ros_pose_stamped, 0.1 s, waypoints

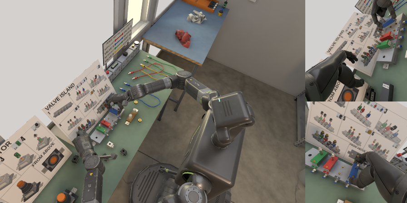R 540 -114 70, 0 26 -97, 100 0 0, 47, tips 15 16 125, 24 78 125, 6 78 126, -10 42 56, -22 42 51. L 554 163 108, 51 -6 -86, -63 65 -42, 65, tips 15 -7 124, 23 -87 125, 7 -86 125, -10 -40 66, -22 -39 59. Base. Camera 195 440 1065, 14 -59 -79, -88 -44 17
right_pose: {position: {x: 0.5397, y: -0.1145, z: 0.0701}, orientation: {x: -0.701, y: -0.702, z: -0.093, w: 0.092}}
right_gripper: {position: 0.0471}
right_thumb: {thumb_x: 0.0146, thumb_y: 0.0158, thumb_z: 0.1246}
right_index: {index_x: 0.0236, index_y: 0.0777, index_z: 0.1254}
right_middle: {middle_x: 0.0061, middle_y: 0.0780, middle_z: 0.1256}
right_ring: {ring_x: -0.0101, ring_y: 0.0425, ring_z: 0.0562}
right_little: {little_x: -0.0219, little_y: 0.0416, little_z: 0.0511}
left_pose: {position: {x: 0.5541, y: 0.1627, z: 0.1077}, orientation: {x: -0.395, y: 0.879, z: -0.137, w: 0.230}}
left_gripper: {position: 0.0646}
left_thumb: {thumb_x: 0.0153, thumb_y: -0.0068, thumb_z: 0.1239}
left_index: {index_x: 0.0233, index_y: -0.0866, index_z: 0.1254}
left_middle: {middle_x: 0.0065, middle_y: -0.0862, middle_z: 0.1251}
left_ring: {ring_x: -0.0099, ring_y: -0.0399, ring_z: 0.0660}
left_little: {little_x: -0.0216, little_y: -0.0388, little_z: 0.0593}
base: {forward: 0.0000, left: 0.0000, turn_left: 0.000}

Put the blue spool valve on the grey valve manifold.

right_pose: {position: {x: 0.5378, y: -0.1152, z: 0.0554}, orientation: {x: -0.706, y: -0.696, z: -0.090, w: 0.095}}
right_gripper: {position: 0.0326}
right_thumb: {thumb_x: 0.0201, thumb_y: 0.0673, thumb_z: 0.1024}
right_index: {index_x: 0.0207, index_y: 0.0491, index_z: 0.1174}
right_middle: {middle_x: 0.0055, middle_y: 0.0499, middle_z: 0.1142}
right_ring: {ring_x: -0.0097, ring_y: 0.0413, ring_z: 0.0570}
right_little: {little_x: -0.0212, little_y: 0.0408, little_z: 0.0519}
left_pose: {position: {x: 0.5540, y: 0.1621, z: 0.1079}, orientation: {x: -0.400, y: 0.877, z: -0.139, w: 0.226}}
left_gripper: {position: 0.0652}
left_thumb: {thumb_x: 0.0153, thumb_y: -0.0057, thumb_z: 0.1244}
left_index: {index_x: 0.0241, index_y: -0.0872, index_z: 0.1254}
left_middle: {middle_x: 0.0063, middle_y: -0.0870, middle_z: 0.1249}
left_ring: {ring_x: -0.0099, ring_y: -0.0398, ring_z: 0.0660}
left_little: {little_x: -0.0214, little_y: -0.0387, little_z: 0.0593}
base: {forward: -0.0003, left: 0.0001, turn_left: 0.000}
